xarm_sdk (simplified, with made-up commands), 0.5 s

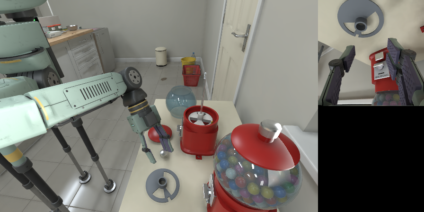R 646 19 120, 46 -23 -86, 45 89 0, 54. Base. Camera 786 -268 520, -34 75 -57, 93 37 -6
arm.set_servo_cartesian([646.1, 19.5, 120.1, 180.0, 31.2, 153.2])
arm.set_gripper_position(379)
base.move(0.0, 0.0, 0.0)

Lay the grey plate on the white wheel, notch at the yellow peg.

arm.set_servo_cartesian([640.6, -4.1, 74.2, 180.0, 31.2, 151.7])
base.move(0.1, -0.2, 0.0)
